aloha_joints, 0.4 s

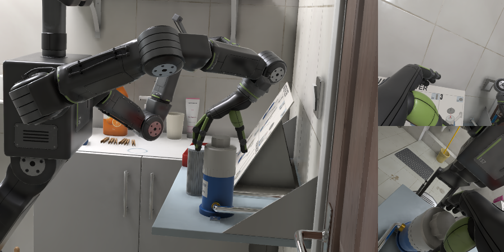R joints 116 14 -125 61 -32 110 39, 469 -136 166, 1 0 -100, -100 1 -1, 95, tips 15 -8 124, 21 102 125, 4 102 125, -13 103 122, -28 100 105. L joints 43 35 24 111 85 -87 44, 458 277 349, 21 -91 -37, -93 -7 -36, 96, tips 15 12 123, 21 -106 124, 4 -106 125, -13 -107 122, -28 -104 102. Torso joints 449. Base. Camera 439 -1524 498, -3 98 -20, 100 4 5
[0.750, 0.611, 0.421, 1.941, 1.489, -1.515, 0.763, 1.00, 0.015, 0.012, 0.123, 0.021, -0.106, 0.124, 0.004, -0.106, 0.125, -0.013, -0.107, 0.122, -0.028, -0.104, 0.102, 2.031, 0.250, -2.174, 1.073, -0.561, 1.918, 0.677, 0.99, 0.015, -0.008, 0.124, 0.021, 0.102, 0.125, 0.004, 0.102, 0.125, -0.013, 0.103, 0.122, -0.028, 0.100, 0.105, 0.449, 0.000, 0.000, 0.000]

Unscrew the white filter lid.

[0.750, 0.611, 0.421, 1.940, 1.490, -1.516, 0.762, 1.00, 0.015, 0.012, 0.123, 0.021, -0.106, 0.124, 0.004, -0.106, 0.125, -0.013, -0.107, 0.122, -0.028, -0.104, 0.102, 2.082, 0.484, -2.186, 1.277, -0.406, 1.513, 1.332, 0.99, 0.015, -0.008, 0.125, 0.021, 0.101, 0.125, 0.004, 0.102, 0.125, -0.013, 0.103, 0.122, -0.028, 0.101, 0.104, 0.449, 0.000, 0.000, 0.000]
